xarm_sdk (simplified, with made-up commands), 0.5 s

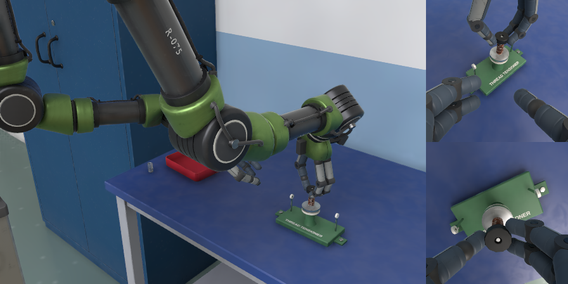R 591 -153 112, 0 -1 -100, -23 -97 1, 18, tips 0 -18 144, 12 17 146, -12 16 146. L 489 -60 152, 59 -52 -62, -66 -75 0, 34, tips 0 26 146, 12 -25 146, -12 -25 146. Base. Camera -198 -751 708, 57 69 -44, 76 -65 -3
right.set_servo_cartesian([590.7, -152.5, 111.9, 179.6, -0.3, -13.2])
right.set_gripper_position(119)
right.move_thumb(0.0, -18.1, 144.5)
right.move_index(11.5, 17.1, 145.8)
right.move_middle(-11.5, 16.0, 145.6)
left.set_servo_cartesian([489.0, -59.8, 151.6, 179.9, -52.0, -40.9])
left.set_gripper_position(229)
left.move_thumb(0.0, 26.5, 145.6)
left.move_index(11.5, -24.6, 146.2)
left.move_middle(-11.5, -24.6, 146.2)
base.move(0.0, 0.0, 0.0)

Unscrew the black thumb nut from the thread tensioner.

right.set_servo_cartesian([588.9, -152.6, 113.4, 180.3, 0.0, 28.2])
right.set_gripper_position(21)
right.move_thumb(0.0, -7.5, 140.2)
right.move_index(11.5, 9.2, 143.2)
right.move_middle(-11.5, 10.0, 142.8)
left.set_servo_cartesian([489.0, -59.9, 151.6, 179.9, -51.9, -40.9])
left.set_gripper_position(230)
left.move_thumb(0.0, 25.9, 145.0)
left.move_index(11.5, -24.6, 146.3)
left.move_middle(-11.5, -24.6, 146.3)
base.move(0.0, -0.1, 0.0)
